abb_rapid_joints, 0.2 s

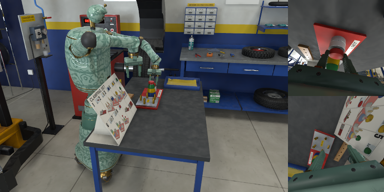R joints 127 49 -120 112 -101 94 -98, 433 -242 257, 0 0 -100, -81 -58 0, 72. L joints 85 36 -105 86 126 -50 139, 503 86 76, 1 -58 -81, 100 1 0, 43. Torso joints 371. Base. Camera 810 -1551 723, -21 89 -41, 97 23 -1
T_ROB_R: MoveAbsJ [127.0,49.2,-120.0,112.2,-100.9,93.7,-97.8], vmax, fine, tool0;
T_ROB_R: g_MoveTo 71.6;
T_ROB_L: MoveAbsJ [84.8,35.9,-104.9,86.1,125.6,-49.9,138.7], vmax, fine, tool0;
T_ROB_L: g_MoveTo 42.6;
Set_torso [371.0];
Set_base [0.0,0.0,0.0];

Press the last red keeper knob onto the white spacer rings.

T_ROB_R: MoveAbsJ [127.0,49.1,-120.0,111.9,-100.8,93.7,-98.0], vmax, fine, tool0;
T_ROB_L: MoveAbsJ [84.0,35.3,-105.0,85.3,125.1,-49.4,138.3], vmax, fine, tool0;
T_ROB_L: g_MoveTo 32.7;
Set_base [0.0,0.2,0.0];
